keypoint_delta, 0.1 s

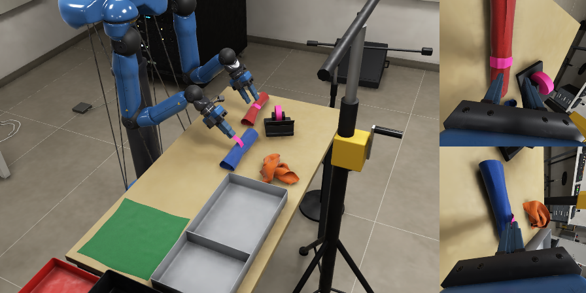R -16 1080 1506, 65 68 -34, 61 -73 -32, 1. L 84 1076 1767, 47 85 -24, 75 -53 -39, 40. Base. Camera 1165, -4 60 80, 100 6 0

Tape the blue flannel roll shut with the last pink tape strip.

R494508504507493497500499500 L500500500 B500500500
